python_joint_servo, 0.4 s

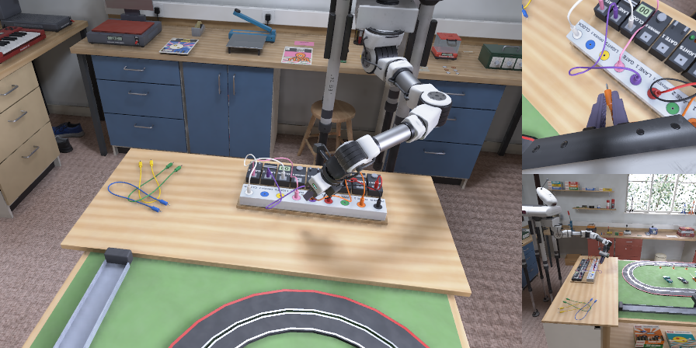R joints -28 86 93 76 63 81 83, 774 -193 125, -30 -41 -86, -80 60 0, 12. Torso joints 671. Base. Camera 1749 -200 890, -80 -12 -58, -16 99 2
arm.servo_j([-0.493, 1.502, 1.624, 1.319, 1.098, 1.415, 1.444])
arm.gripper.move(0.012)
torso.move(0.671)
base.move(0.000, 0.000, 0.000)

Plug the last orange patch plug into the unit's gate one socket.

arm.servo_j([-0.515, 1.841, 1.628, 1.769, 1.254, 1.438, 1.078])
arm.gripper.move(0.000)
